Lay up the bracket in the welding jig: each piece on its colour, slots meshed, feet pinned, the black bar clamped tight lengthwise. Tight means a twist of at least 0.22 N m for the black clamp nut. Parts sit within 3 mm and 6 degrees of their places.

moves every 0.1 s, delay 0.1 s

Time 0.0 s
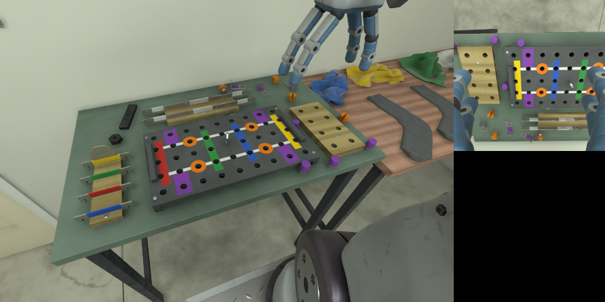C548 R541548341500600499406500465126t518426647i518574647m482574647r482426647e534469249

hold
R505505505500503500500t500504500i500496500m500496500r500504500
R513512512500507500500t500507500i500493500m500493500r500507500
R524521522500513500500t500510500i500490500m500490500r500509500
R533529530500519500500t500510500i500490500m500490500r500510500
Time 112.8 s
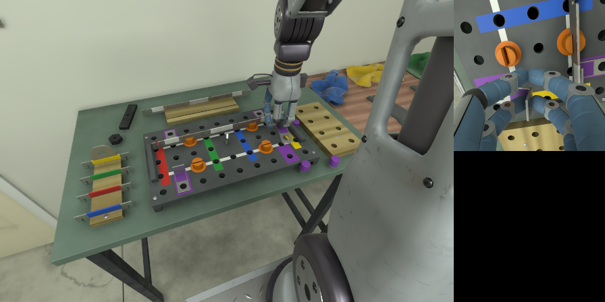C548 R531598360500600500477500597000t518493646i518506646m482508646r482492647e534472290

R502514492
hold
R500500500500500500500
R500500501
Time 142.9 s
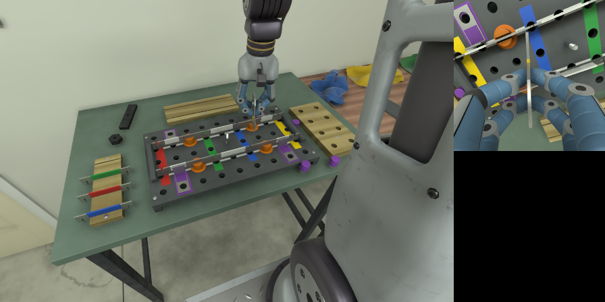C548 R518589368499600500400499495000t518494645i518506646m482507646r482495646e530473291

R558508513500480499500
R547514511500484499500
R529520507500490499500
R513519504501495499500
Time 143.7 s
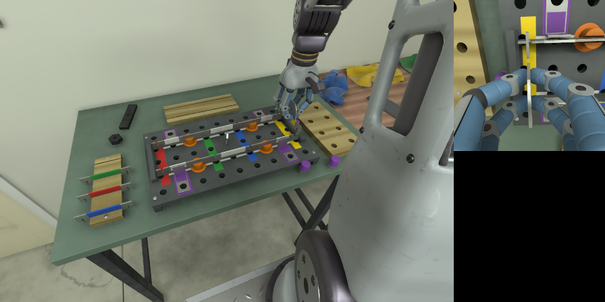C548 R541597373500600500406500467000t518494645i518506646m482507646r482495646e538476299

hold
R500502500
R500505500500501500500
R499507500
R499506500
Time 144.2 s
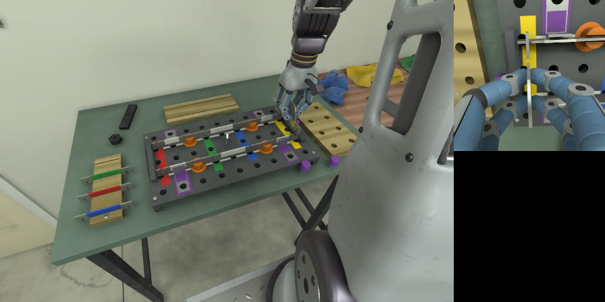C548 R541599373500600500405500468000t518494645i518506646m482507646r482495646e538476300

R500505500
R500505500
R500507500
R500508500
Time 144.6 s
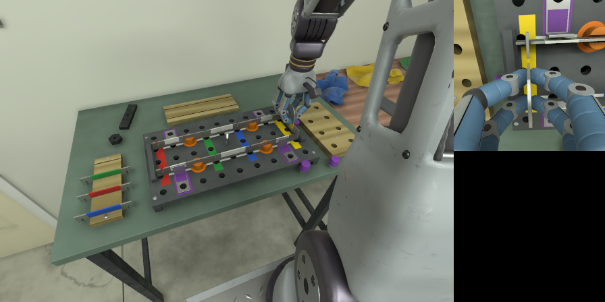C548 R541601373500600500405500468000t518494645i518506646m482507646r482495646e538477302

R500508500
R500507500
R500508500
R500508500
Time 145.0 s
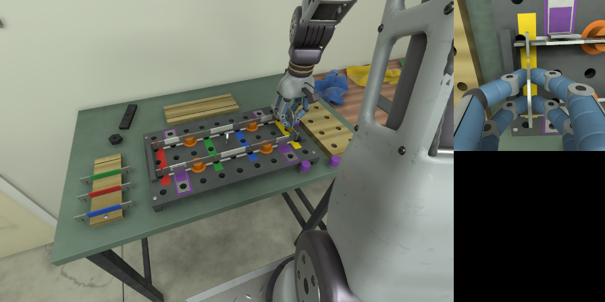C548 R541605373500600500405500468000t518494645i518506646m482507646r482495646e538478304

hold
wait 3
Rt500515492i500476487m500476486r500524486
Rt500501500i500499500m500499500r500501500
Rt500499500i500501500m500501500r500499500
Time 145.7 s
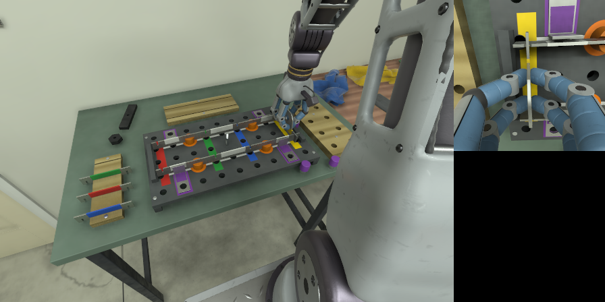C548 R541606373500600500405500468000t518494645i518506646m482507646r482494646e538478305

hold
Rt500500499i500500499m500500499r500500499
Rt500500499
Rt500496499i500504499m500504499r500496499
Rt500491500i500508500m500508500r500491499
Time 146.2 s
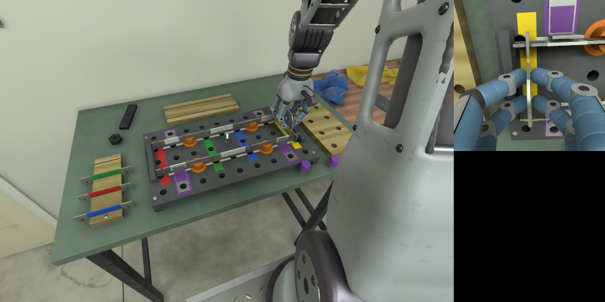C548 R541606373500600500405500468002t518491645i518509646m482510646r482492647e538478305

Rt500492501m500507500r500491500
R500498500t500497502i500503501m500503501r500496501
R500488500t500499501i500502501m500502501r500498501
R500477500m500501500
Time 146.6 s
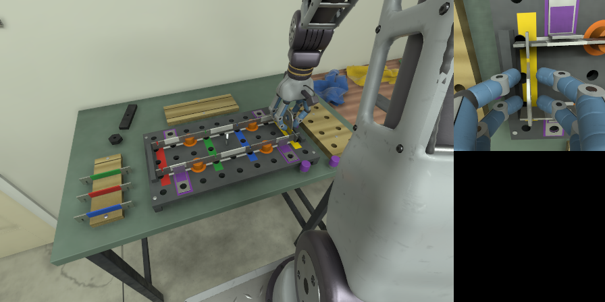C548 R541605373500600500405500468016t518483647i518516646m482516647r482484647e538478305

R500469500i500501500r500499500
R497466499499501500500
R481467493499507500500
R463473487500514500500
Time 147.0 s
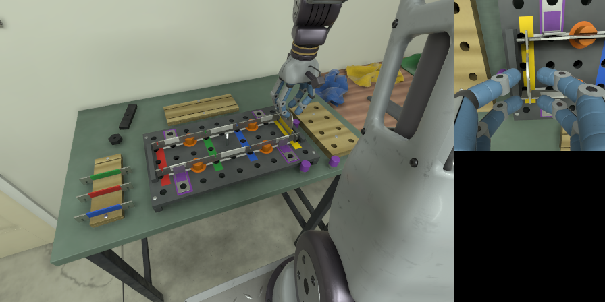C548 R540592373500600500405500470017t518483647i518516647m482517646r482483647e537475297

R448484483500519500500
R440495480500521501500
R437500479500522501500
R437500479500523501500
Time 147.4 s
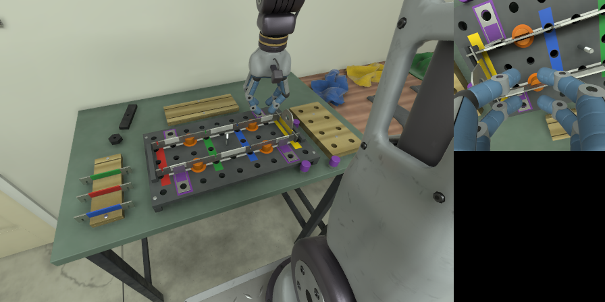C548 R518586365501600500400501497018t518483647i518517647m482517646r482483647e532472288

R437501479499523501500
R436500479499523501500
R436500479500523501500
R436501479500523501500
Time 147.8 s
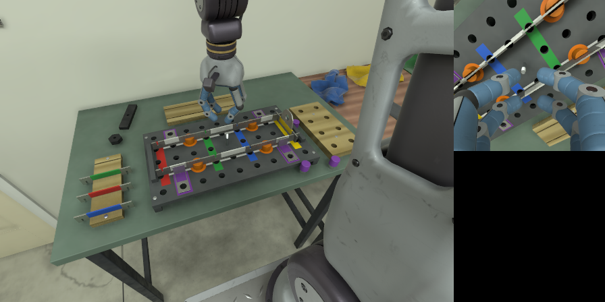C548 R491586356501600500405501531018t518483647i518517647m482517646r482483647e525472285

R437501479500522501500
R437501479499522501500
R437500479499523501500
R436501479499523501500
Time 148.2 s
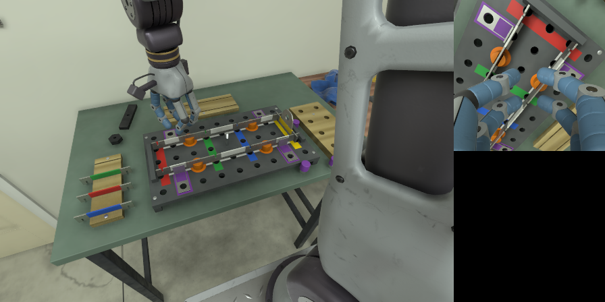C548 R464586347501600500420501560018t518483647i518517647m482517646r482483647e516473285

R436501479500523501500
R437502479500523501500
R438504480500522501500
R441510481500521501500
